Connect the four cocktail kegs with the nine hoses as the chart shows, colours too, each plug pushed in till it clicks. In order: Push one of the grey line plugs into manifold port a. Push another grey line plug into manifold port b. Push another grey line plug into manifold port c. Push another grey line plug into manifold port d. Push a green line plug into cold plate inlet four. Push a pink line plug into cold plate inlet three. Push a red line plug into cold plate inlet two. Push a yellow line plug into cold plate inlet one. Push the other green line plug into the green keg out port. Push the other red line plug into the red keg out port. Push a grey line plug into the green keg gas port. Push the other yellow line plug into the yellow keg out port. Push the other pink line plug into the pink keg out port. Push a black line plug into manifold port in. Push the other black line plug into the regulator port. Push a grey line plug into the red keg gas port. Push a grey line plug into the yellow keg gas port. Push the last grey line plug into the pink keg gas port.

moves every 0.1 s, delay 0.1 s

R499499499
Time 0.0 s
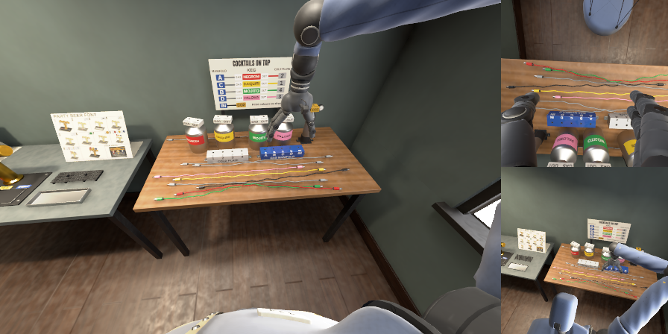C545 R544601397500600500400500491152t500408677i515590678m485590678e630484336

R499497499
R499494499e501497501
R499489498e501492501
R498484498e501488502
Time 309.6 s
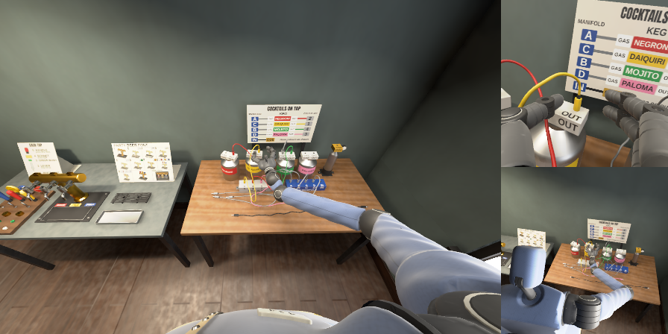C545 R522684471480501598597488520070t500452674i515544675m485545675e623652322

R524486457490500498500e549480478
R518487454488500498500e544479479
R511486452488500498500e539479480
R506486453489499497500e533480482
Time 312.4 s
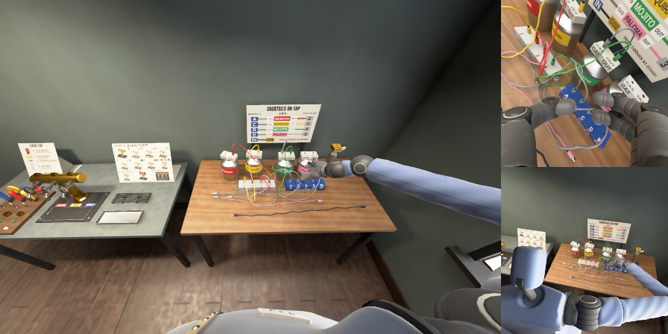C545 R584685425475573564561461569025t500475658i515523660m485522659e683595295

R525520493488491487500e495494515
R523521492488491488500
R522522492488491488500
R521524492488491488500
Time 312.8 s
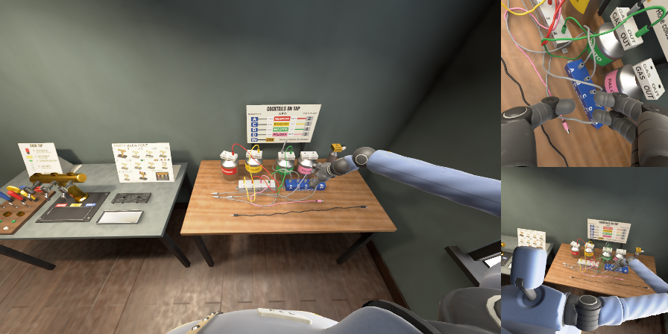C545 R596695422481586548543463582027t500474659i515524660m485524660e682593299

R520525493487490489500
R518528492487490490500
R517528493487490490500
R516531492486490491500
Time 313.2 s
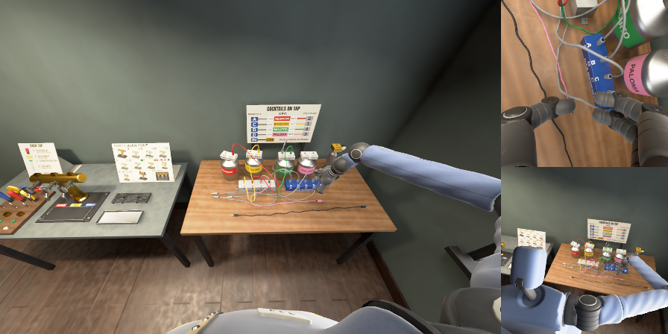C545 R606707419490595530525473593027t500474659i515524660m485524660e677595307

R515533494486490492500
R512536495487490494500e474512531
R508537496487491495500
R504531498491493496500
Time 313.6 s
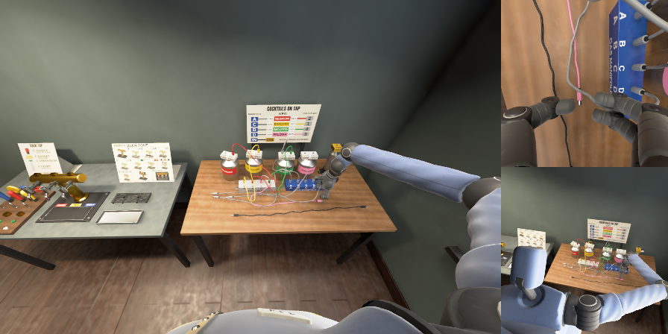C545 R613722415496599510508490599027t500474659i515524660m485524660e668599318

R500523499495496497500
R499512499
R498503499499499499500
Rm500501500
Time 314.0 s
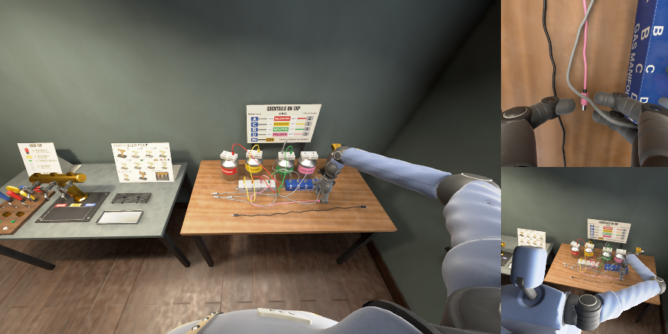C545 R615733415500600500501500600027t500474659i515524660m485524660e661604324

hold
Ri500501500
hold
hold
R499488499
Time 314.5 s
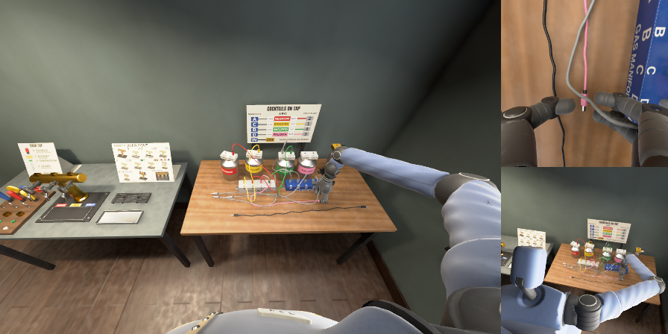C545 R615733415500600500501500600028t500474659i515524660m485524660e660604325

R500476499
R500466499
R500463498
R505462499
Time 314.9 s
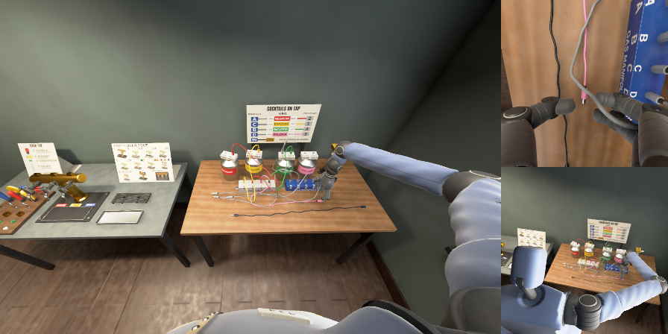C545 R615725415500600500501500600028t500474659i515525660m485525660e662601324

R511464500e509476499
R521473500e509473500
R529485500i500499500e508484496
R531503499e505498494
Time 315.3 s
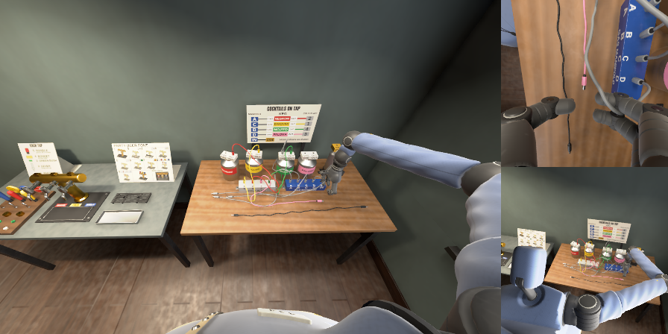C545 R622710415500600500500500600028t500474659i515526660m485525660e667591323

R528516499e502505495
R519527499e497511499
R509533499501500500500i500498499
R502537498i500498499
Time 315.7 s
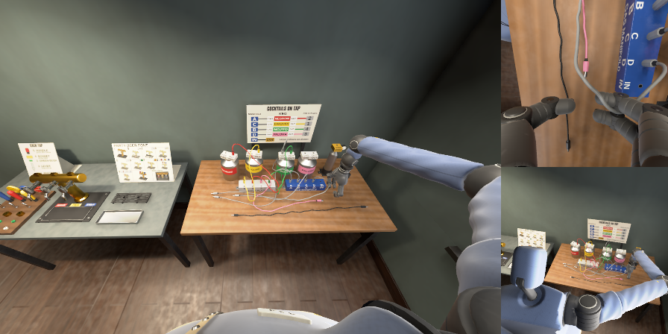C545 R632719416500600499500501600028t500474659i515525661m485525660e668591321

R499537498i500498499
R496537498
R495535499
R494530498
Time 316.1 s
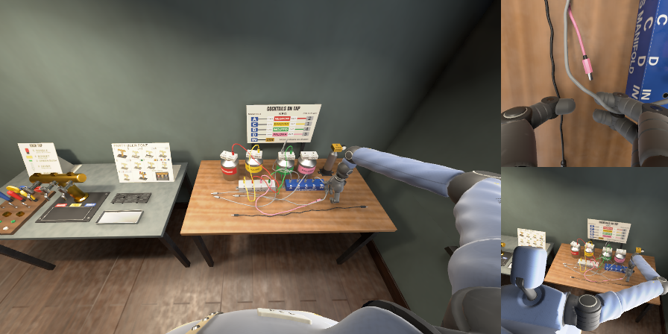C545 R632736416500600499500501600028t500474659i515524660m485525660e664599323

R493522498501499500500
R495511498
R498503498
Ri500498500
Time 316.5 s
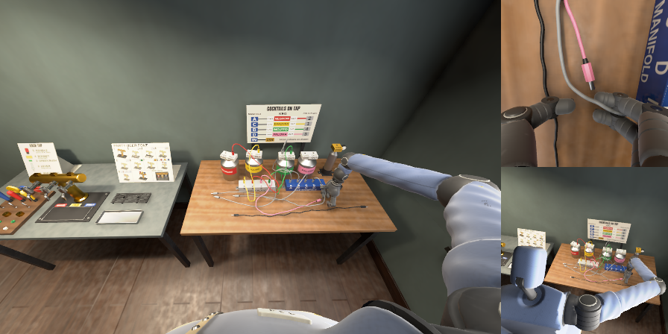C545 R630744415500600500499500600028t500474659i515524660m485525660e661605324

hold
hold
R495494499t500492500i500508500m500508500
R490488498t500487505i500520510m500517510
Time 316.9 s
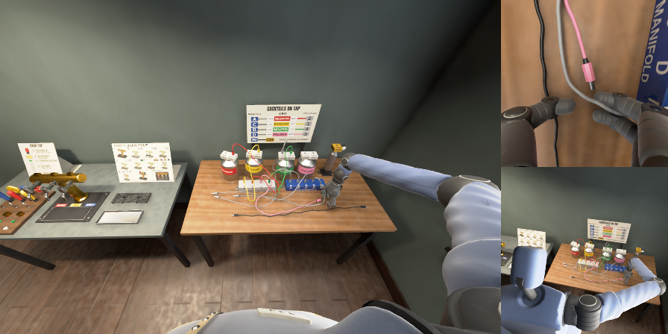C545 R630744415500600500499500600027t500474659i515524660m485525660e661605324

R488485497t500481515i500530519m500522518
R489486497t500472517i500540517m500527516
R489486498t500470512i500536508m500529509
R489485498i500516501m500526502
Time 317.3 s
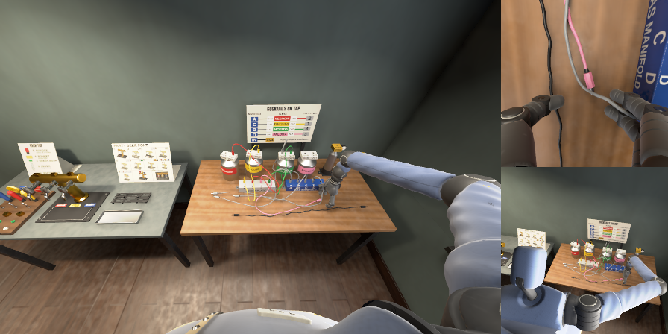C545 R625739415500600501499499600084t500449674i515560679m485551677e662603323

R489485498i500502499m500521500
R489486497i500495500m500513499
R489487497i500496500
R490488497m500502499
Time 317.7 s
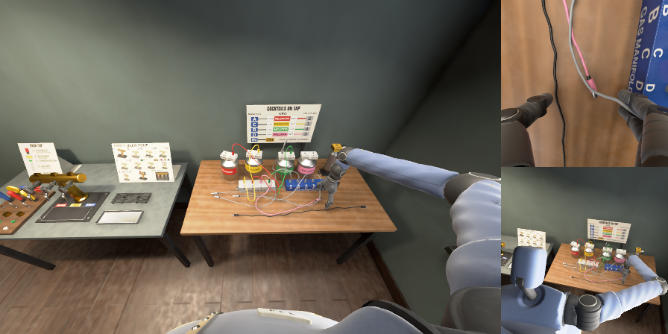C545 R621733414500600501499499600116t500433677i515568678m485575678e663601323

R493492498m500499500
Rm500497500
Rm500496500
Rm500495500
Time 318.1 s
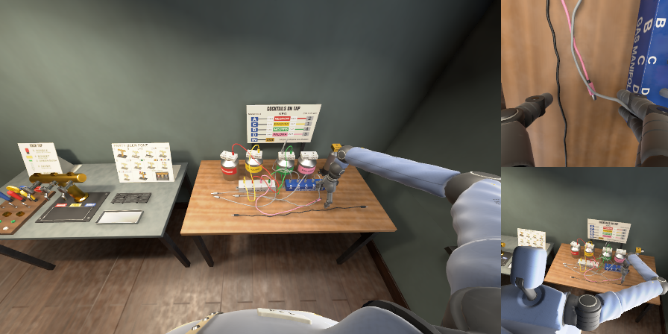C545 R619731414500600500500500600115t500433677i515567678m485573678e663601323

Rm500495499
Rm500496499
Rm500497500
hold
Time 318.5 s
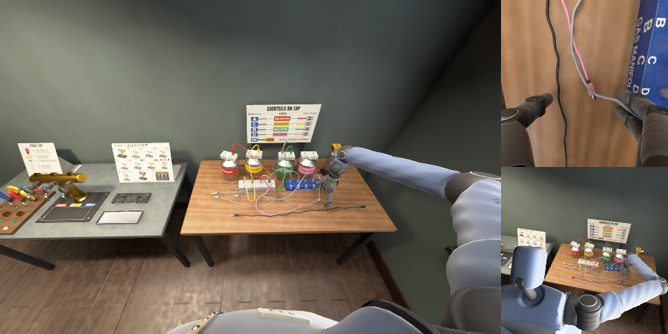C545 R619731414500600500499500600112t500432677i515567678m485567677e663601323

Rm500499500
hold
hold
Rm500501500
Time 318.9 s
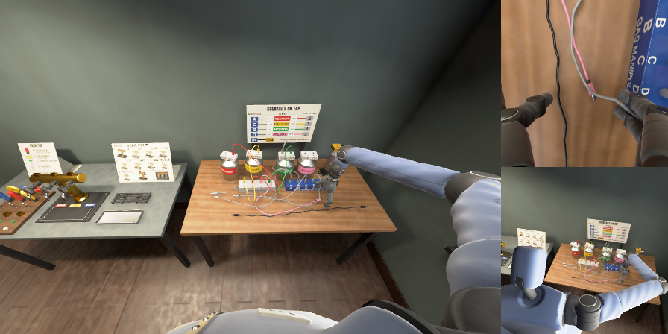C545 R619731414500600500499500600111t500432677i515567678m485565678e663601323

hold
R499497499m500502500
R499491499
R499485499
R499482499m500502500
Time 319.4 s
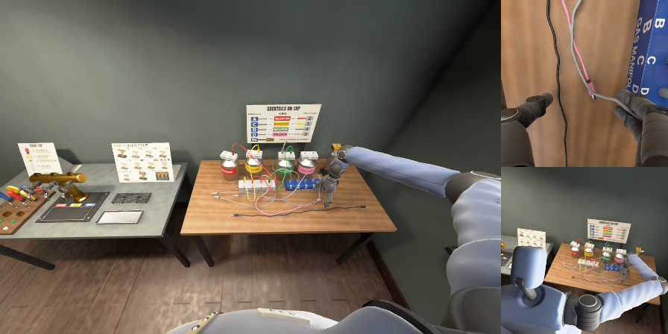C545 R619730413500600500499500600111t500432677i515567678m485566678e664600323

R498482499
R498482499
R499483499
R500483499
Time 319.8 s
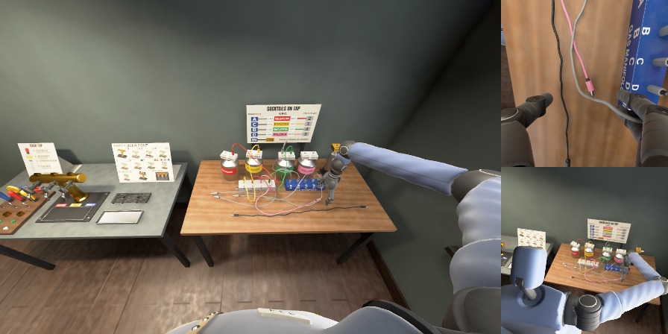C545 R619723414500600501499499600112t500432677i515567678m485567678e665597322

R499484499
R499489499m500499500
hold
hold
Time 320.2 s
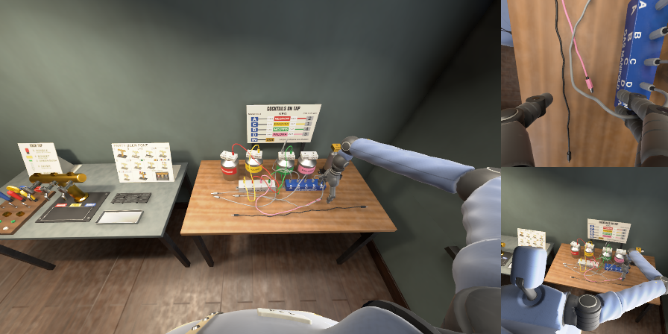C545 R619717414500600501499499600112t500432677i515567678m485567678e667595322

hold
Ri500488500m500502502
Rm500510500
Rm500510499
Rm500512499
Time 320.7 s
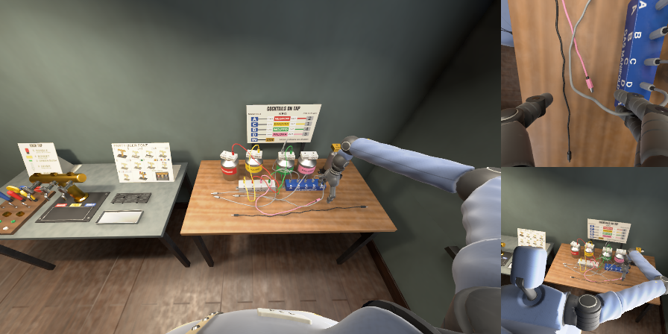C545 R619717414500600500499500600110t500433677i515561678m485568679e666595322

Rm500509499
Rm500508499
Rm500508499
Rm500507499
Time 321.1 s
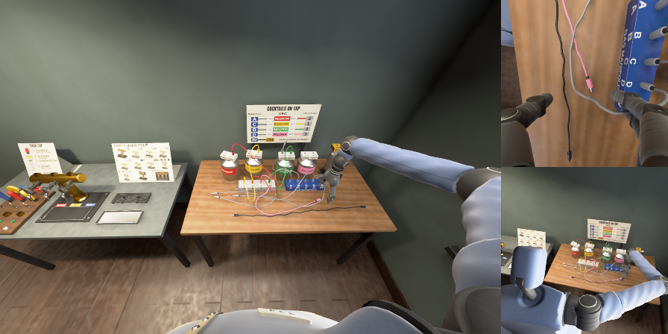C545 R619717414500600500499500600114t500432677i515555678m485582678e666595322

Rm500507499
Rm500507499
Rm500507498
Rm500507498
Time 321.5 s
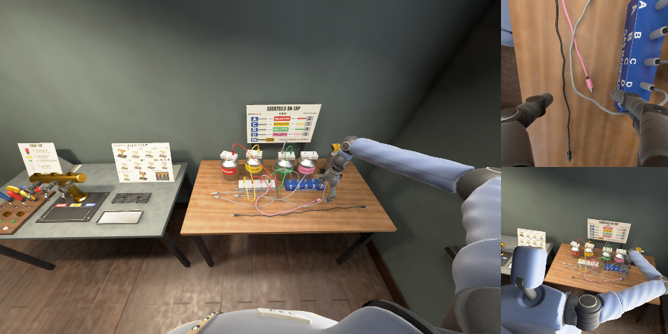C545 R619717414500600500499500600118t500433677i515555678m485591676e666595322

Rm500508497
R499496499
R497489499m500506498
R496483499
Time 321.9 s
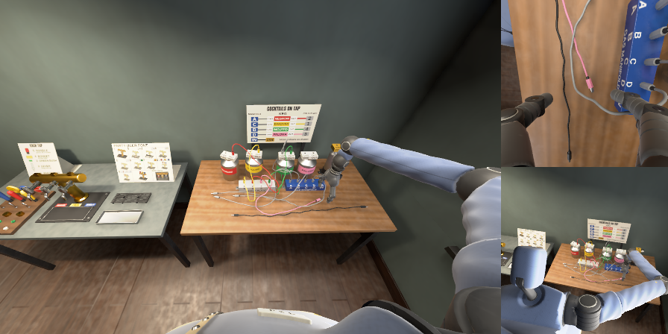C545 R619717414500600500499500600122t500432677i515555678m485599674e667595322

R495481499
R495481498e500490504
R495481499e500485506
R496480500e500484506
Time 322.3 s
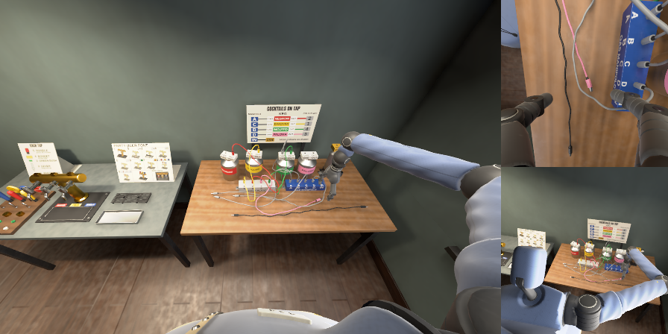C545 R617710413500600500499500600125t500432676i515555678m485604672e668592322

R496481499e500487505
R497484498e500489504
R498491498e498494505
hold
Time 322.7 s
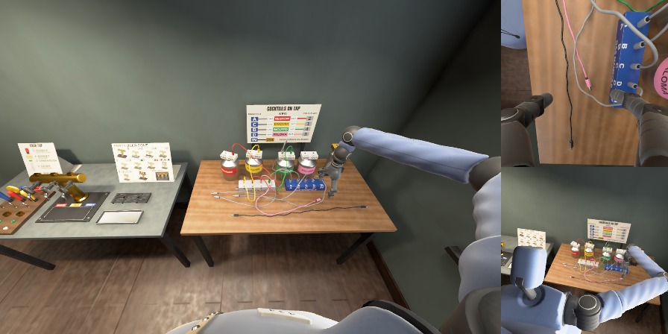C545 R616703414500600501499499600125t500432676i515555678m485604672e669585323

hold
hold
hold
R490497490i500494500m500480506
